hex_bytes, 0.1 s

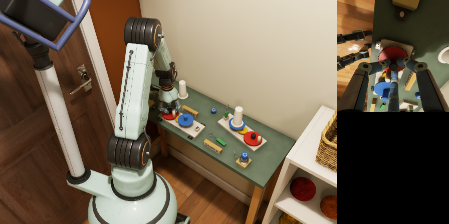R -74 1052 1008, 0 100 0, 84 0 54, 15, tips 0 -14 145, 15 9 145, -11 11 145. Camera 1100, -6 73 69, 100 8 0

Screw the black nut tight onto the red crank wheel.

8057FD800801801AA5FF1800800800800800800800800800
